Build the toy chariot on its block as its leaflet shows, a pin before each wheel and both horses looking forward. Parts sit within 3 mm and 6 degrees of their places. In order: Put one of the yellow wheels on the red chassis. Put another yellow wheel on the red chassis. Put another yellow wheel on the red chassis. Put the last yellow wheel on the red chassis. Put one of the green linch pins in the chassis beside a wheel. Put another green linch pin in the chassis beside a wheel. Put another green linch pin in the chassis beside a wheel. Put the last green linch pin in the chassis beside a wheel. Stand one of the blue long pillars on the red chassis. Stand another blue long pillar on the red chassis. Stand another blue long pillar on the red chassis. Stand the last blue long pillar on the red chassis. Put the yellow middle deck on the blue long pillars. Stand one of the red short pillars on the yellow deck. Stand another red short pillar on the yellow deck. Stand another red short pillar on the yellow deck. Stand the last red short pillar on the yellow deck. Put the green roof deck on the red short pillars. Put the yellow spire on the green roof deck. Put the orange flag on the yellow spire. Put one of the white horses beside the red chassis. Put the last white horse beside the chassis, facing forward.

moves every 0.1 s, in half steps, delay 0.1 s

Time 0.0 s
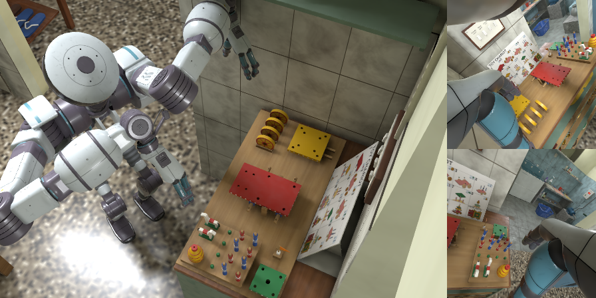C557 R449842441500600500564500424119t521486652i530630654m506630655e338807395 L501844567500600499437501577119t521514652i530370654m506370654e452784488

hold
R499502494
R500506487
R502510478501500498500
R505514471504500495500
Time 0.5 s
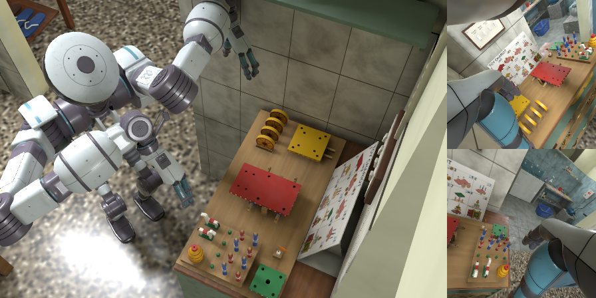C557 R449843439500600500564500424119t521486652i530630654m506630655e337809394 L501844567500600499437501577119t521514652i530370654m506370654e452784488

R507512475504500495500 Le510510497
Le523524493
Le534536489
R502500501 Le539540489
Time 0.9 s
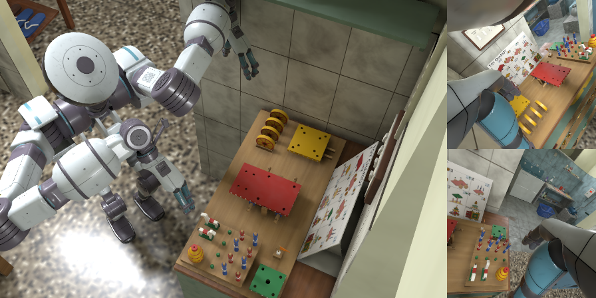C557 R450844435503600502564500424119t521486652i530630654m506630655e335811393 L501844567500600499436500577119t521514652i530370654m506370654e456788487

R505502496501500498500 L505502494500500500500t500498501i500502501m500502500e539550482
R518510481505500491500 L515506474505500496500t500495501i500506501m500506500e537582463
R534516466509500485500 L530512452511500496500t500492501i500508501m500509500e522602446
R551520456514500478500 L542518429515500494500t500490501i500509500m500511500e498616430
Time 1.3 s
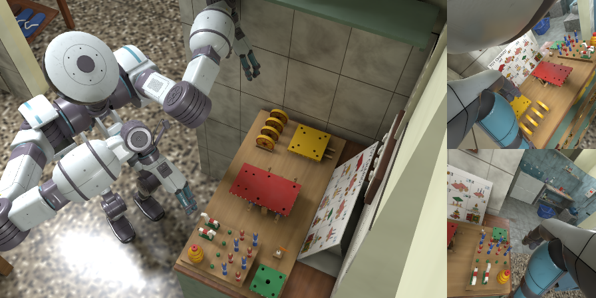C557 R454845433508600505564499424119t521486652i530630654m506630655e334815392 L504845563502600503436499577112t522508653i530377655m506376654e462803480

R566514457518500473500 L550520420516500492500t500489500i500509500m500511500e482618428
R574508464519500469500 L551522418517500491500t500489500i500510500m500511500e476624433
R576502470520500468500 L550522422517500491500t500489500i500510500m500510500e474624442
R572496475520502468500 L545520429517500491500t500490500i500511500m500510500e477620454
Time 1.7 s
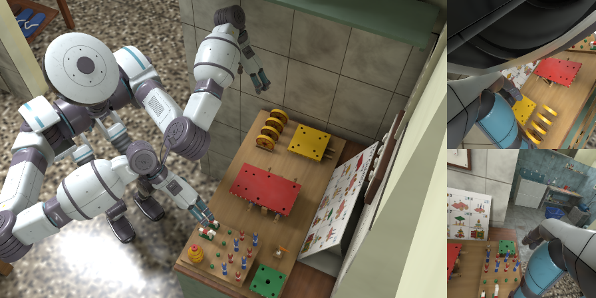C557 R467847426524596516564497423119t521486652i530630654m506630655e335822389 L513848549506599514436493577088t522496653i530388655m506388654e459821469

R562494479516502472500e502530491 L538516441513500493500t500489500i500511500m500511500e486602469
R545494484512500479500e505530494 L525510461508500493500t500490500i500511500m500511500e491570485
R529494492507500485500 L513506480t500498500i500502500m500501500e496536492
R513496500505500491500 Lt500503500i500501500m500501500
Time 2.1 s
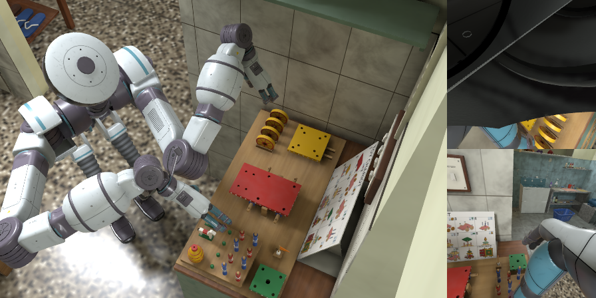C557 R480846423539588526563495423119t521486652i530630654m506630655e337831387 L520852538510597523436489576062t522483653i530402655m506401655e456843462

L501500498t499500500i500502500m500503500
R499500502 Lt500496500
Lt500495500
Lt500496500i500503500
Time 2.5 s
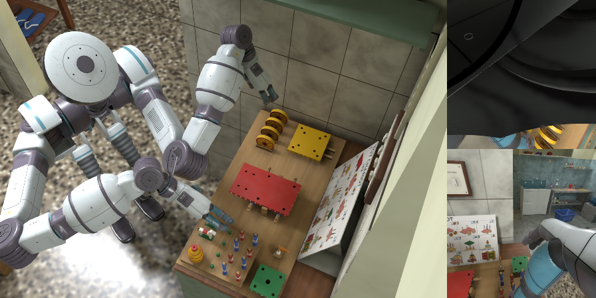C557 R480845423541587527563494423119t521486652i530630654m506630655e337832387 L521851538511597522436490576059t521483653i530403655m506404654e456844462

R501498498 L500498500t499500500i500501500
R500492500e504508498 L499492502t500499500m500499500
R499480502e508506499 L499482502m499500500e496482502
R499470502e510496500 L499470502m499500500e493470502
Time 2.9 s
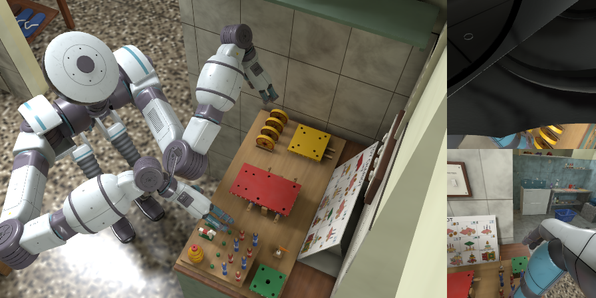C557 R480843423541587527563494423119t521486652i530630654m506630655e338833386 L521850538511597522436490576056t521481653i530404655m506404654e456842462

R499458502e509482502 L499460502m500501500e493456502
R500450503e508474503 L499450502m501500500e489450504
R499442502498500499500e509468505 L499442502e491444505
R500440500e506462505 L502440501500500497500e491440505
